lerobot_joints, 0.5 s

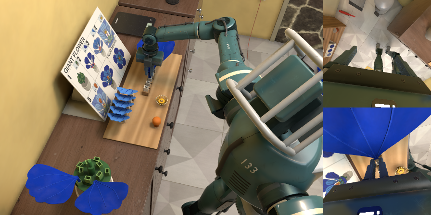R joints 100 108 -118 84 89 -70 91, 225 -659 88, 1 0 -100, -91 42 -1, 11. L joints 104 56 -91 114 -78 97 -122, 407 235 298, 0 0 -100, 0 -100 0, 110. Torso joints 443. Base. Camera 467 447 1242, -17 -61 -78, -98 21 5
{"right_j1.pos": 99.5, "right_j2.pos": 108.5, "right_j3.pos": -118.1, "right_j4.pos": 84.0, "right_j5.pos": 89.4, "right_j6.pos": -70.3, "right_j7.pos": 91.3, "right_grip.pos": 10, "left_j1.pos": 104.3, "left_j2.pos": 56.4, "left_j3.pos": -90.5, "left_j4.pos": 113.6, "left_j5.pos": -78.2, "left_j6.pos": 97.1, "left_j7.pos": -122.1, "left_grip.pos": 100, "t1.pos": 442.6, "forward.pos": 0.0, "left.pos": 0.0, "turn_left.pos": 0.0}

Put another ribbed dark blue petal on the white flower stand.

{"right_j1.pos": 98.7, "right_j2.pos": 110.5, "right_j3.pos": -110.7, "right_j4.pos": 86.4, "right_j5.pos": 88.1, "right_j6.pos": -76.9, "right_j7.pos": 91.7, "right_grip.pos": 8, "left_j1.pos": 104.3, "left_j2.pos": 56.4, "left_j3.pos": -90.5, "left_j4.pos": 113.6, "left_j5.pos": -78.2, "left_j6.pos": 97.1, "left_j7.pos": -122.1, "left_grip.pos": 100, "t1.pos": 442.7, "forward.pos": -0.1, "left.pos": 0.1, "turn_left.pos": 0.0}
